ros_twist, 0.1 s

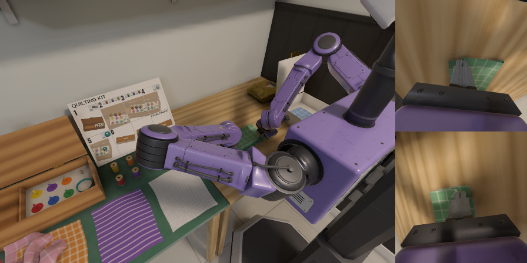R 385 -123 28, 33 -37 -87, -93 0 -36, 2. L 372 131 25, 20 -18 -96, 98 0 20, 2. Base. Camera -65 541 717, 64 -38 -67, -53 -85 -2

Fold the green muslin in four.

right_twist: {linear: {x: -0.021, y: -0.004, z: -0.001}, angular: {x: -0.17, y: -0.27, z: -0.03}}
right_gripper: {position: 0.003}
left_twist: {linear: {x: -0.017, y: 0.001, z: -0.008}, angular: {x: 0.02, y: -0.03, z: 0.00}}
left_gripper: {position: 0.003}
cmd_vel: {linear: {x: 0.000, y: 0.000}, angular: {z: 0.00}}
